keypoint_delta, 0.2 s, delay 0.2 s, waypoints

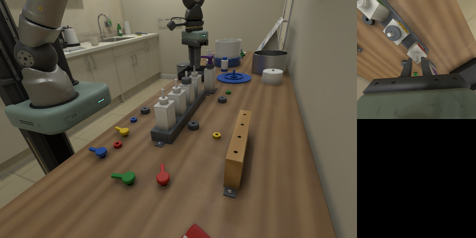R 53 174 738, 0 100 0, -48 0 88, 24. Base. Camera 330, -3 49 87, 100 7 0

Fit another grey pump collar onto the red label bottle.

R522469496505500504493500496 B500500500
